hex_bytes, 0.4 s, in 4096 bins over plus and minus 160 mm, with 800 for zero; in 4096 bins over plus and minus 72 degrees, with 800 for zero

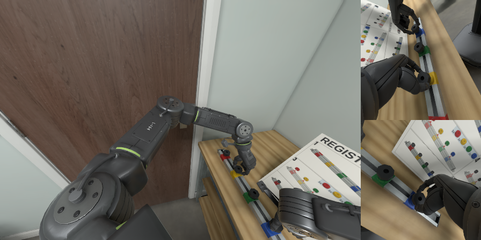R 304 492 125, -19 98 -4, 95 20 23, 14, tips 7 21 104, 19 58 105, 6 38 53, -9 35 47, -18 35 43. L 262 492 320, -10 98 17, -54 -20 82, 15, tips 14 -21 104, 13 -59 105, 5 -38 53, -8 -35 47, -18 -35 42. Base. Camera 548, 0 57 82, 100 0 0

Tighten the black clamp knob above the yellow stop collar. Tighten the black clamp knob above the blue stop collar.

7FA80380B7FB8589CCCB578E6AE86C80E9518788008008008037F38028008008008088048058067A69C5CAD80494A8677D469B87880080080080180D801800800800800800800
